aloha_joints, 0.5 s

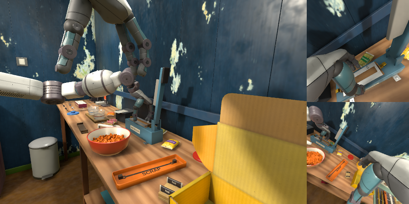R joints 113 78 -44 130 82 -94 48, 577 -353 359, 0 0 -100, 100 0 0, 119, tips 21 -14 152, 30 130 154, 6 130 155. L joints 105 23 -60 76 49 -86 44, 925 71 91, -19 -2 -98, -98 -2 19, 65, tips 21 -16 153, 34 -100 154, 9 -101 154. Torso joints 310. Base. Camera 472 -652 345, 58 79 -18, 81 -59 2
[1.829, 0.407, -1.050, 1.324, 0.848, -1.502, 0.768, 0.54, 0.021, -0.016, 0.153, 0.034, -0.100, 0.154, 0.009, -0.101, 0.154, 1.971, 1.364, -0.766, 2.265, 1.428, -1.642, 0.830, 1.00, 0.021, -0.014, 0.152, 0.030, 0.130, 0.154, 0.006, 0.130, 0.155, 0.310, 0.000, 0.000, 0.000]

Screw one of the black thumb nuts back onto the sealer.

[1.875, 0.409, -1.052, 1.328, 0.879, -1.535, 0.769, 0.54, 0.022, -0.016, 0.153, 0.034, -0.100, 0.154, 0.009, -0.101, 0.154, 1.973, 1.363, -0.765, 2.264, 1.429, -1.644, 0.829, 1.00, 0.021, -0.014, 0.152, 0.030, 0.130, 0.154, 0.006, 0.130, 0.155, 0.308, 0.000, 0.000, 0.000]
